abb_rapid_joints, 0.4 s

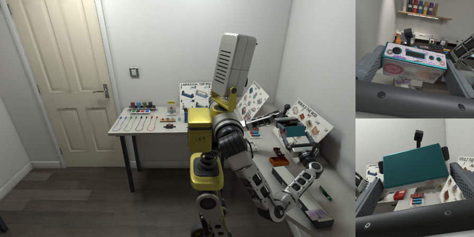R joints 29 20 -36 93 132 -52 91, 430 49 277, -2 96 28, 100 -1 9, 106. L joints 23 25 -11 99 -58 73 -70, 429 76 303, -2 -99 15, -100 1 -9, 90. Torso joints 470. Base. Camera -112 -899 868, -6 89 -45, 100 4 -4
T_ROB_R: MoveAbsJ [28.6,19.6,-36.5,93.1,132.3,-52.3,90.7], vmax, fine, tool0;
T_ROB_R: g_MoveTo 106.3;
T_ROB_L: MoveAbsJ [23.0,24.9,-11.1,99.5,-58.3,73.4,-70.2], vmax, fine, tool0;
T_ROB_L: g_MoveTo 90.2;
Set_torso [470.2];
Set_base [0.0,0.0,0.0];

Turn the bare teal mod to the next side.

T_ROB_R: MoveAbsJ [28.4,19.7,-36.5,93.4,132.2,-52.0,90.7], vmax, fine, tool0;
T_ROB_R: g_MoveTo 50.2;
T_ROB_L: g_MoveTo 50.1;
